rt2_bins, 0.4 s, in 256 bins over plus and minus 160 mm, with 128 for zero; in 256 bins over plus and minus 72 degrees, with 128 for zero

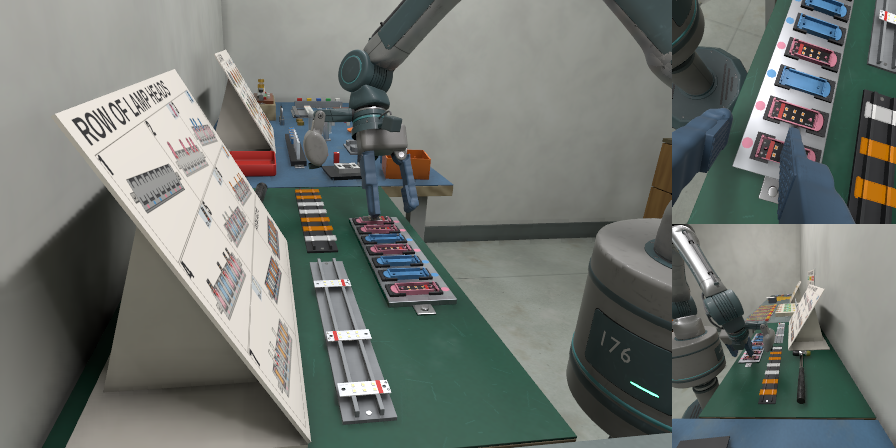R 383 -351 34, 10 49 -87, 97 -25 -2, 49. Base. Camera 783 357 310, -38 -85 -35, -91 40 2

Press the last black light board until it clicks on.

0 128 129 122 128 128 128 117 128 128 128
